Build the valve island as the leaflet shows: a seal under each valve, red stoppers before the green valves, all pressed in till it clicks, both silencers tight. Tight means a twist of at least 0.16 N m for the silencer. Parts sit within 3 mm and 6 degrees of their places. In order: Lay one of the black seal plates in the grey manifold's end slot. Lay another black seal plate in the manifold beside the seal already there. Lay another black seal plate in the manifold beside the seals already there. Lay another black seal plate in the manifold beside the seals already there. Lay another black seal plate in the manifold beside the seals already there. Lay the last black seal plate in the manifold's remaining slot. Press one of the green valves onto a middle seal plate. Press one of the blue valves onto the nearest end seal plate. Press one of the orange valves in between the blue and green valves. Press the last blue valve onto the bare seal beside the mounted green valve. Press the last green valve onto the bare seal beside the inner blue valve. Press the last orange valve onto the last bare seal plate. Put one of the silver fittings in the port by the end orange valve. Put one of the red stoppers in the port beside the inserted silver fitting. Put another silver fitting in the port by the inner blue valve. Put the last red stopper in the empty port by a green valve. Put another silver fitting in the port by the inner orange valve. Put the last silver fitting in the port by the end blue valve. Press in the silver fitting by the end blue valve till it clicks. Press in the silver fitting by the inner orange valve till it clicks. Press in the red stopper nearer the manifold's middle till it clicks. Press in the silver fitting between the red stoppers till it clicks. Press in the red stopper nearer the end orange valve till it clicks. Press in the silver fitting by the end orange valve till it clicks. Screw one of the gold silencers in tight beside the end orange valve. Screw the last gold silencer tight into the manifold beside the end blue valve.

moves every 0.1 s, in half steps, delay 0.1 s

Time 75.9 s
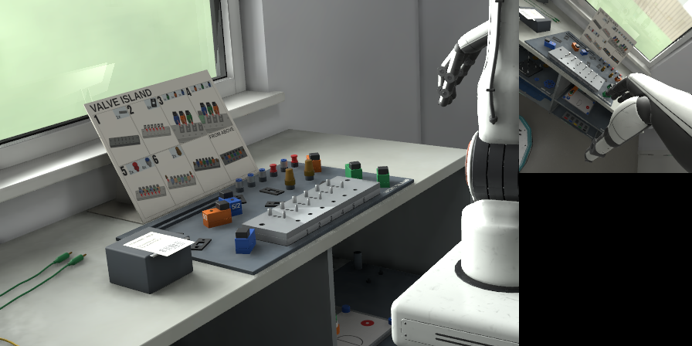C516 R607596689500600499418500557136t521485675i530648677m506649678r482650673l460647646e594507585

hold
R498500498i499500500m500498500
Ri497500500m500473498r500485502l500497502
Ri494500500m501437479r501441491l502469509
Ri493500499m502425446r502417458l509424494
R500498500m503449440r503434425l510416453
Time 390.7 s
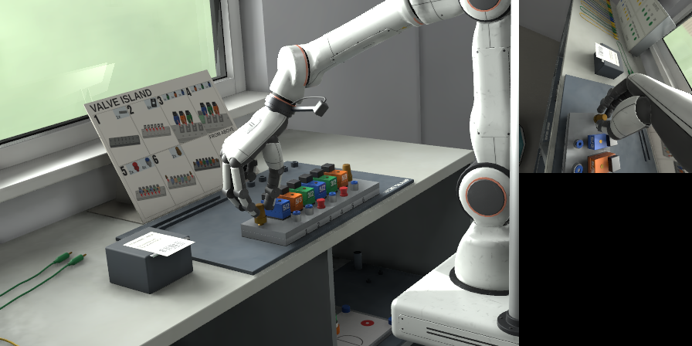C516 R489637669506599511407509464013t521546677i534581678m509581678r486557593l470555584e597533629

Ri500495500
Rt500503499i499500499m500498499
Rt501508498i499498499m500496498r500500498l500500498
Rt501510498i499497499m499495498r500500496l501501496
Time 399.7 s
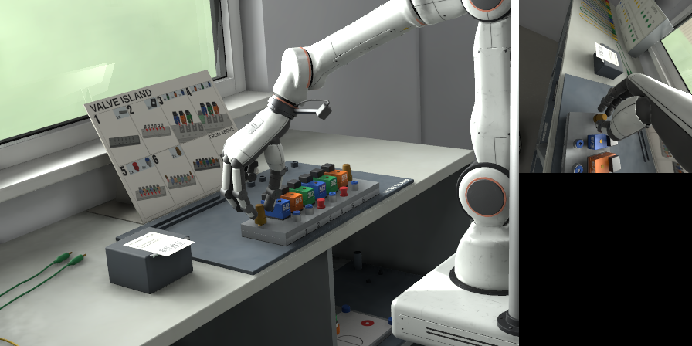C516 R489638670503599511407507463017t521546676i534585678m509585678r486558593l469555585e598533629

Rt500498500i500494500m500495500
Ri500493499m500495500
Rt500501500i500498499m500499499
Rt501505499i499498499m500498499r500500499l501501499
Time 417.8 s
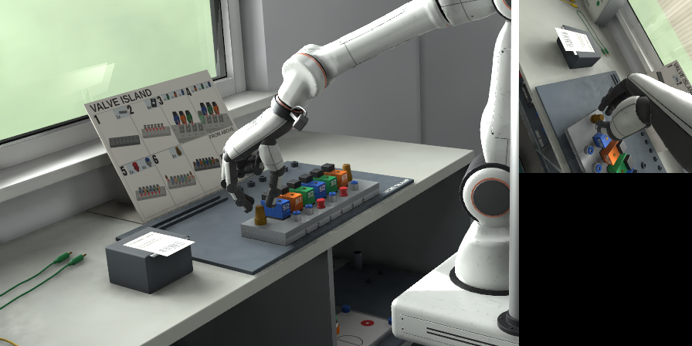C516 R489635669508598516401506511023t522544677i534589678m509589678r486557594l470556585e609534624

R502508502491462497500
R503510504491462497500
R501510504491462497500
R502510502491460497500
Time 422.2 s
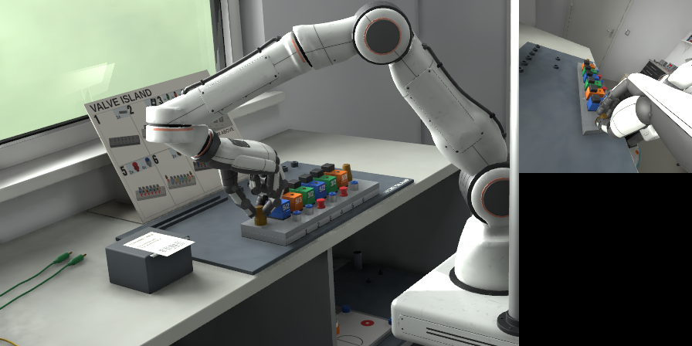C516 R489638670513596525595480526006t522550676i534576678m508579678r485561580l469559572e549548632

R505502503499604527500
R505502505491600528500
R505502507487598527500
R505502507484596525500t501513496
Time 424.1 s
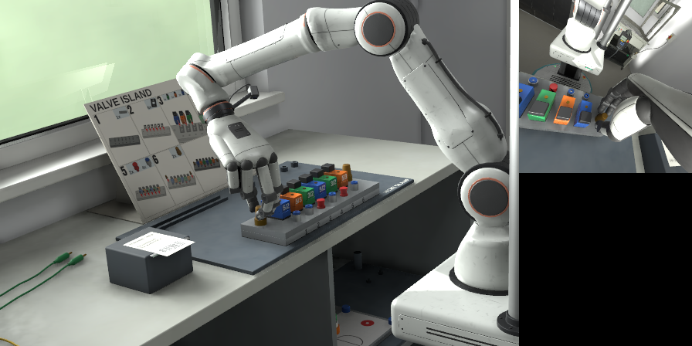C516 R490639671504600504555501417022t523543676i534586677m508588678r486560582l469557574e554548650

R502494500502488500500i500499500r500496506l500501505
R502484498507456493500r500497505
R499476496512424486500r500498505l500500502
R494478491513412479500r500500503l501500502
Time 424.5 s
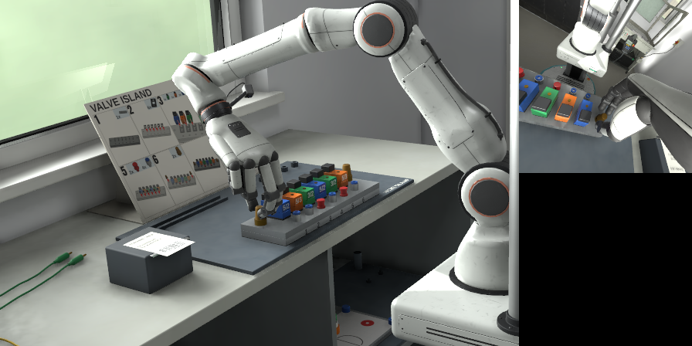C516 R490637671505600506567501426024t522544676i534589677m508589678r486557590l469557581e553548648

R494482489514412475500r500500503
R494486491511410474500l501499502
R497494494505402473500
R499500496499398472500
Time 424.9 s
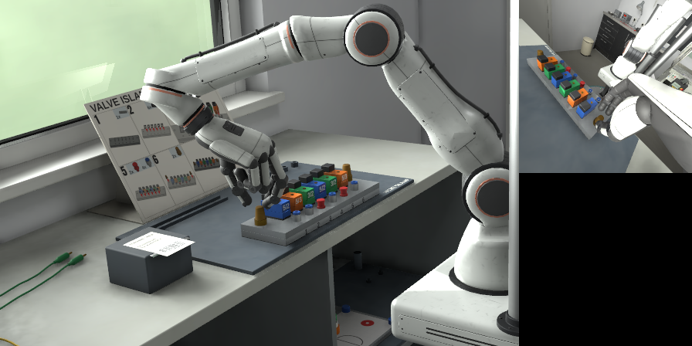C516 R488633670511598519598492483024t522544676i534589677m508589678r486557594l469557583e547550639

R502500498493396471500l500499501
R502498500491396473500
R502498498491396475500
R501496496489396475500l501500500
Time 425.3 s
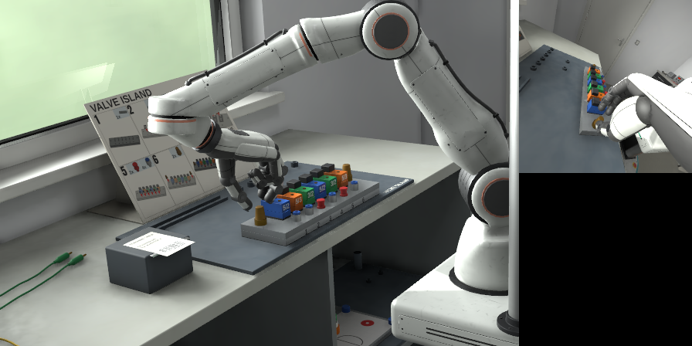C516 R488633670514596523579475556024t522544676i534589677m508589678r486557594l469555584e554545630

R501496496489396475500
R504498497489396475500
R504498497489396475500
R504498497488398478500
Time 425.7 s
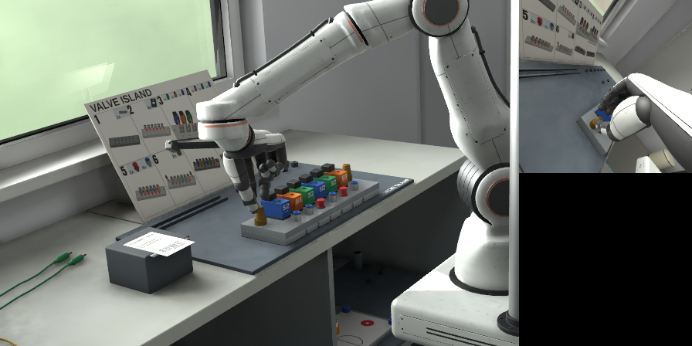C516 R488633670514596525511473596024t522544676i534589677m508589678r486557594l470555584e574536627

R506498499485402482500
R506496499485412486500
R506496501486426490500
R507498503489442494500
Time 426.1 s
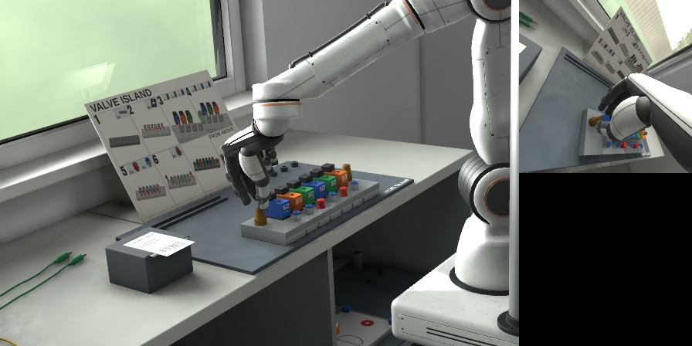C516 R488633669512596524441488580024t522544676i534589677m508589678r486557594l470555584e599533628

R507498505489450496500
R505498503489452496500
R505498503491456496500
R503500504491462497500
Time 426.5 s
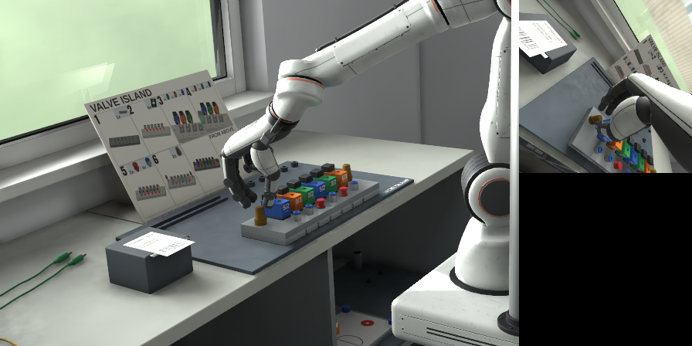C516 R489634669510597520414498551024t522544676i534589677m508589678r486557594l470555584e609534626

R503504504492466499500
R503504504494468499500
R503502504493468497500
R502504502493466497500
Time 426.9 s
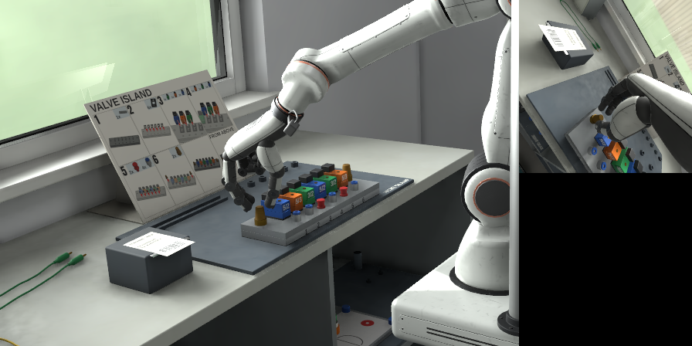C516 R489635669508598518403503526024t522544676i534589677m508589678r486557594l470555584e610534624

R500506502493466497500
R503508504491464497500
R503508504491464497500
R502510502492464499500
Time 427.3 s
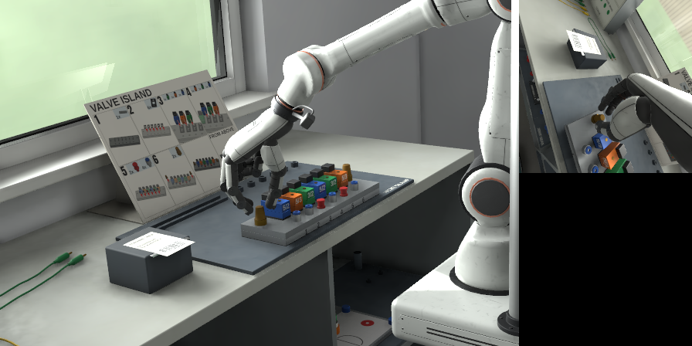C516 R489636669507599515400507499024t522544676i534589677m508589678r486557594l470555584e606533625

R500510502494464499500
R501510504493466497500t499502500i500499500m501498500
R500504502495478497500t499504500i500497500m501495500
Rm500495500
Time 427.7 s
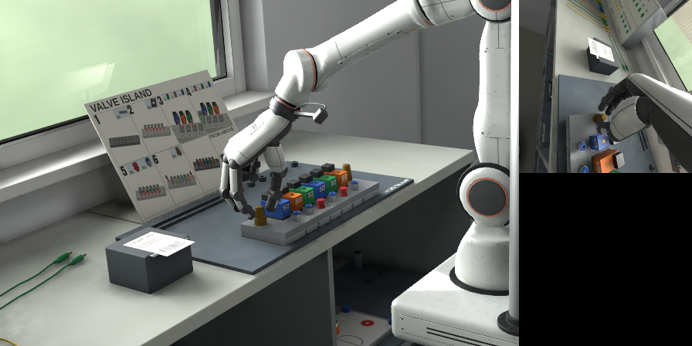C516 R489638670504599512404508472023t522544676i534588677m509589678r486557594l470555584e600533627

R502498500498500500500t500504500i500497500m500495500
Rt500499500i500497500m500495500
Ri500497501m500495500
Ri500496501m500495500
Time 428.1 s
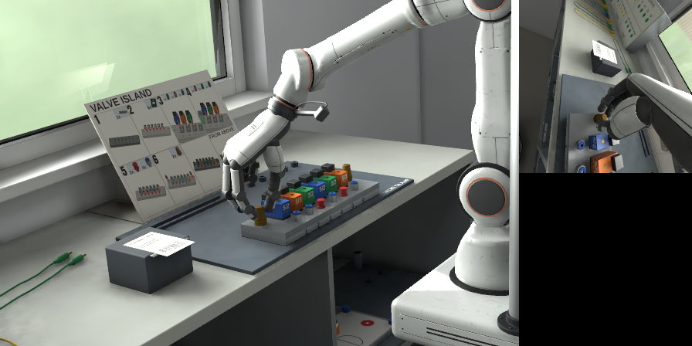C516 R489638670504599511405508469015t521547677i534584678m509582678r486557594l470555584e599533628

R502500502i500495500m500500499
Ri500493499m500501499
Ri500494500
Rt500502500i499499500m500499500
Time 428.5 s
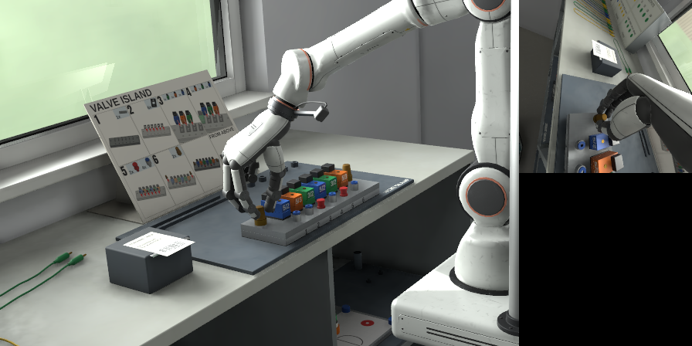C516 R489639670504599511405508469013t521545677i534579678m509581678r486557594l470555584e598533628

Rt501513497i498495498m499494498r500501498l500500498
Rt503525492i497489495m499488495r500500496l501500496
Rt503524492i497488495r500500496l501501496
R500498500500502500500t502522493m499488495r500500496l501501496
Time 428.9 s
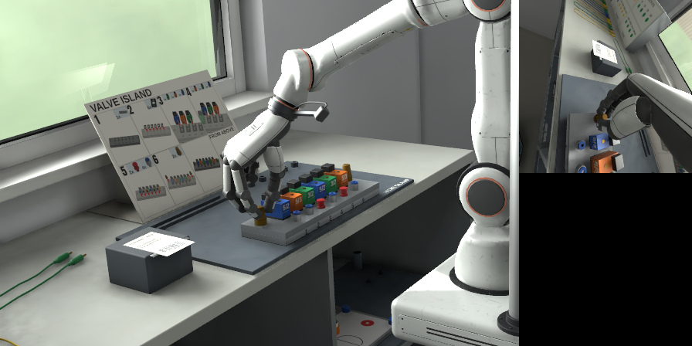C516 R489639670504599511405508469008t521549676i534577678m509580677r486557592l470556582e598533628

R500498500502516502500r500500496l501501496
R502498500505528503500r500501496
R502498500507534503500t502524492r500501496l500501497
R500500500507536503500t503527490i497487495m500486493r500501496l500501497
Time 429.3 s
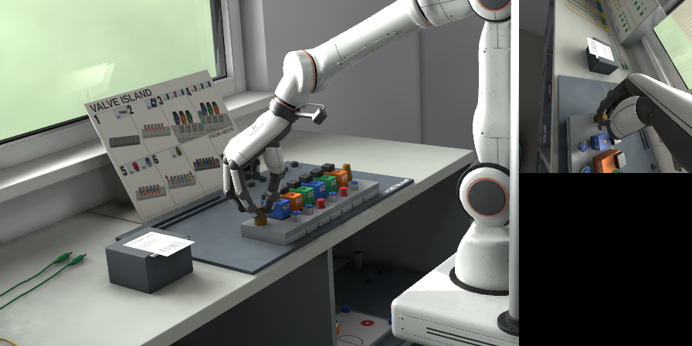C516 R489639669505599512402507480007t521549676i533576678m508580678r486557587l470557577e601533627

R500500500507536503500t503529489i497485494m500485492r500501496l500501497
R500500500507534503500t504531488m499484492r500501497l500501497
R500500500507532503500r499501497
R500500500507532505500r499502498l500501499
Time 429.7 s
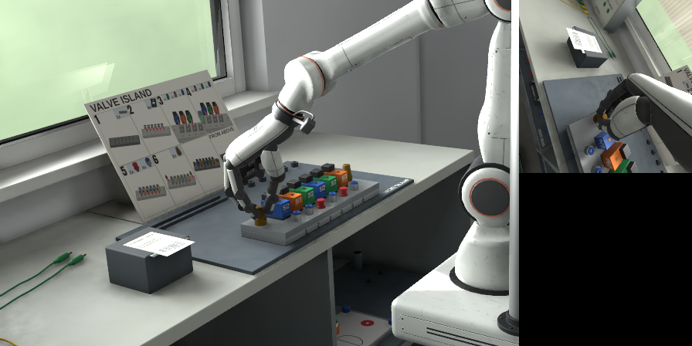C516 R489639670506599515400506507007t521550676i534576678m509580678r486558582l469558573e606533625

R500500500507532505500
R500500498505532503500
R500500498505532503500r500502499
R500500500507530503500
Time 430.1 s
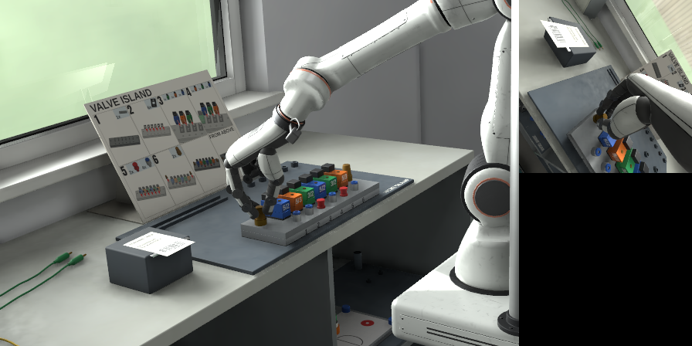C516 R489639669507598517405502531006t520550676i534575677m508579678r486560580l469559572e609534625

R500500500509534504500
R500500500509542504500
R500500500509548506500
R498500500511550506500m499483490
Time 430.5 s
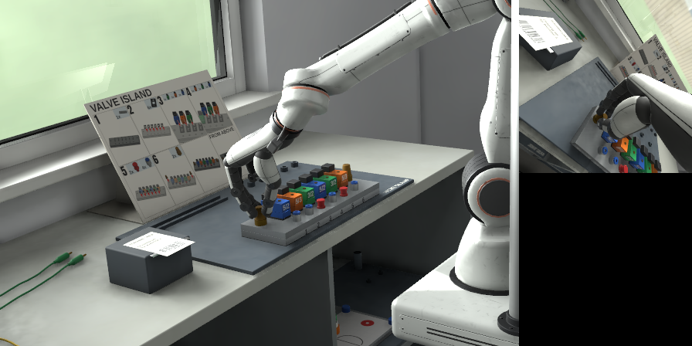C516 R489639669508598520416496554005t520551676i534575677m508580678r486561579l469559572e607533627

R498500500512552508500
R498500502512568512500
R498500502515584516500
R498500502515594518500
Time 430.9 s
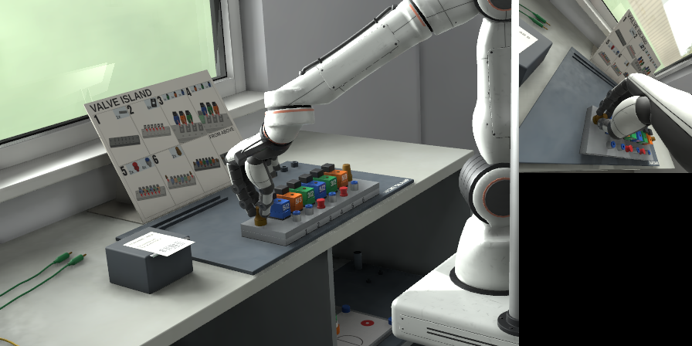C516 R489639669510597523447485584005t519551675i534574677m508580678r486561579l469559572e597533628

R499500504514602520500
R499500504512604520500t508529489i497489495m500481490
R501502506512604522500
R503504506512606522500
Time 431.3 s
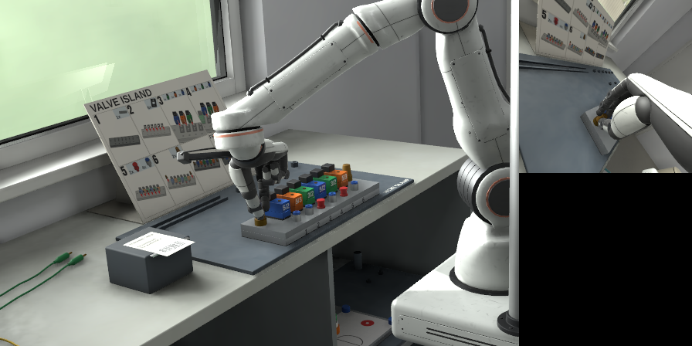C516 R488638670511596525518474595004t518552675i534573677m508581678r486561579l469559572e572537627

R503504504512606522500
R503506504510606523500
R505508503511606525500
R505508503509606525500t510528489m499479489
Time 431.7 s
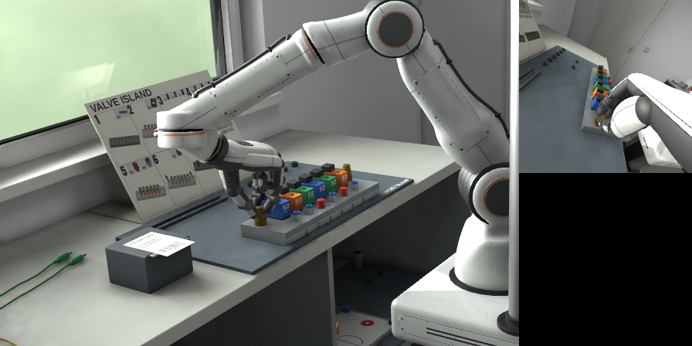C516 R488638670513596524583476550004t518552675i534573677m508581678r486561579l469559572e552546630

R507508503505606526500
R509506503496604525500
R508506501489600526500t515527490i498494498m498476489
R508506501487598527500t518528490i498497499m497475488
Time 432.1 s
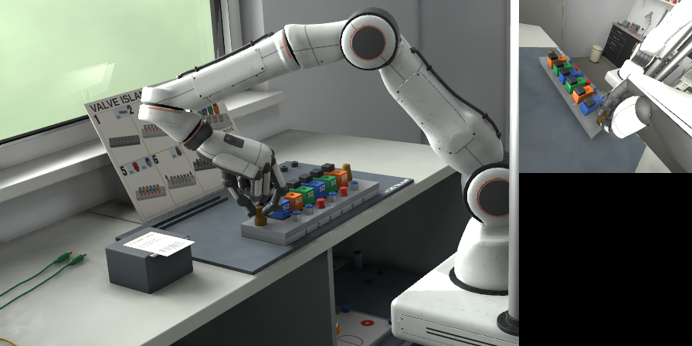C516 R489638671512597520597493476002t512553674i533568675m510584678r486561579l469559572e545552640

R506506501484598525500
R504504499486582521500t522528490i499501500m498473487
R503504495490544512500
R501504494495512507500t523526490i500503501m499476488
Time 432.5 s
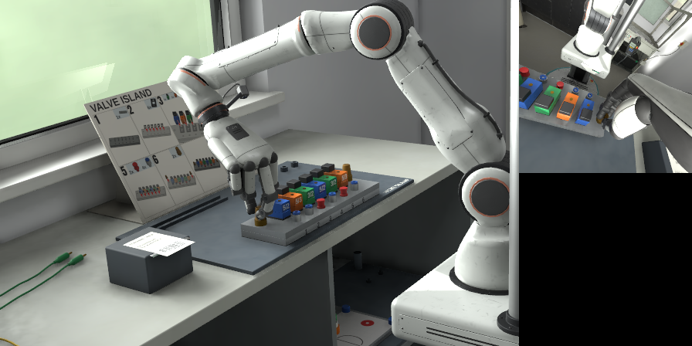C516 R490639672506600506560501420000t511555674i531564673m509585679r486561579l469559572e553549649

R501504494i501505502m493474487
hold
Rt513515495i500503501m498485493
Rt500501500i500499500m504498500
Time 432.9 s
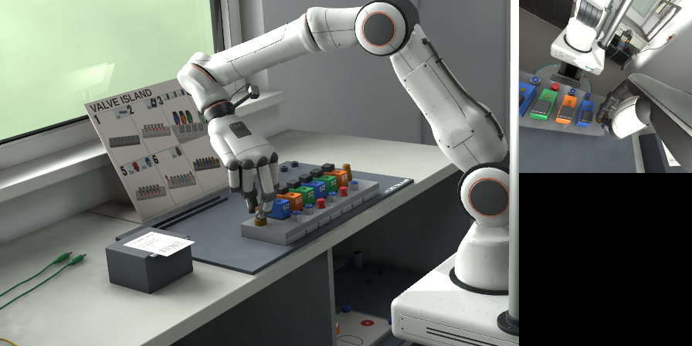C516 R490639672503600504556501417000t513555674i531564673m507585679r486561579l469559572e554548650

R501504492t494500500i500501500m504502501
Rt494499499m503502500
Rt497500499i500504501m502502500
Rt499499499i501505501m502502499
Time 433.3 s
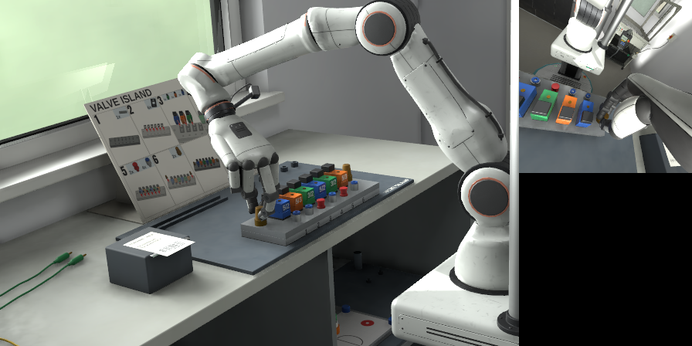C516 R490639672503600504556502417003t513552675i531563672m511588680r486561579l469559572e555548650

Rt503493500i502514502m500505498r500499502l500499502
Rt506491502i503520504m498503498r500497509l500499505
Rt507495502i504528507m497500499r500498506l500498505
Ri502529507m497497500r500496506l502496505
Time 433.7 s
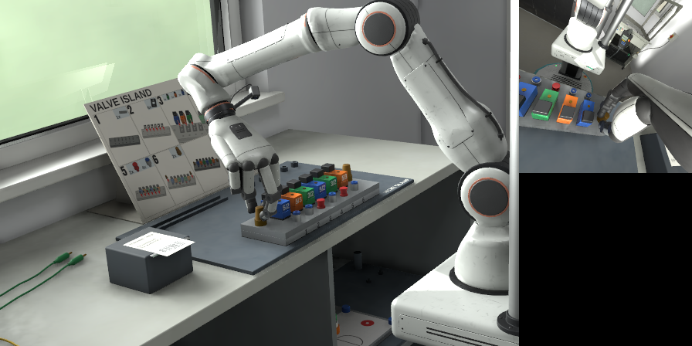C516 R490639672504600505556502417015t516545675i532572672m512593678r486559583l469558575e555548650

R501492496t503501501i500513503m498497500r500498505l501497505
R502480500i499498500m499498500r500498504l501498504
R502470500i500491499r500500503
R502464498i500493499m500499500r500501502l501500502
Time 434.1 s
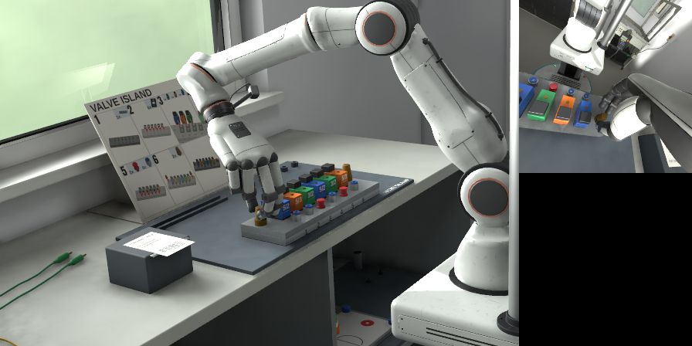C516 R489638671503600504556502417027t521544677i534596679m509590678r486556591l469555582e555547649

R506460497498492500500r500501502
R511456492492474501500r500501502l500501502
R517458483490452500500t500495500i500505500m500505500
R523466471494428499500t500489500i500510500m500511500
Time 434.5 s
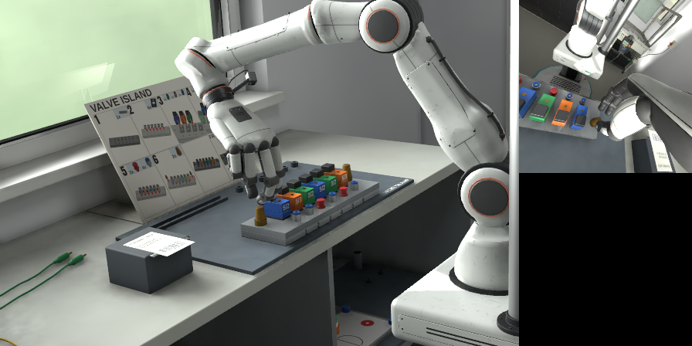C516 R490629670502600501563500422023t521544677i534589678m509589678r486557593l470555584e556546648

R529474460498410498500t500485500i500515500m500515500
R533476455502402498500t500483500i500516500m500516500
R533474455501398496500t500483500i500517500m500516500
R533466457501400496500t500484500i500515500m500515500
